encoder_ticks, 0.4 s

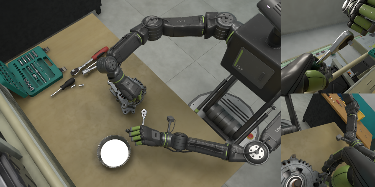R joints 89 42 -78 58 120 -100 -90, 527 -272 901, 2 0 -100, -36 93 0, 2, tips 15 37 124, 24 55 125, 6 53 124, -10 43 56, -22 42 51. L joints 70 8 -91 64 105 33 -36, 665 -146 913, 74 -58 -34, -21 28 -94, 0, tips 26 -67 106, 21 -44 62, 5 -40 64, -10 -36 59, -18 -33 50. Torso joints 298. Camera 855 181 1968, -30 -37 -88, -76 65 -1
3057,2528,1164,2706,3416,907,1024,2,15,37,124,24,55,125,6,53,124,-10,43,56,-22,42,51,2850,2134,1011,2774,3237,2429,1637,0,26,-67,106,21,-44,62,5,-40,64,-10,-36,59,-18,-33,50,298

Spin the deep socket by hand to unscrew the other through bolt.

3065,2472,1161,2631,3394,814,889,0,16,40,123,23,53,125,6,53,125,-10,43,57,-21,41,51,2850,2134,1011,2776,3241,2426,1633,0,27,-84,91,20,-40,61,5,-40,63,-12,-38,57,-16,-36,49,298
